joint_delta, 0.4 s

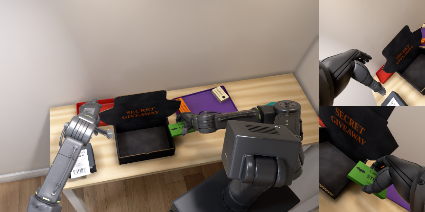R joints 42 57 -73 123 19 -69 91, 457 -177 917, 5 20 -98, 97 -24 0, 51, tips 13 8 105, 18 71 105, 3 72 105, -11 71 102, -23 75 92. L joints 65 54 -51 118 65 -67 24, 533 153 1164, 17 -11 -98, -82 53 -21, 81, tips 13 10 103, 18 -89 104, 3 -90 105, -11 -90 102, -24 -88 86. Torso joints 814. Base. Camera -7 291 2054, 45 -33 -83, -54 -84 4

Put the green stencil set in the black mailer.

R580353458385578575323485t499518498i500490499m500496499r500497500l500501500 L500501501501501500500500 B500500500
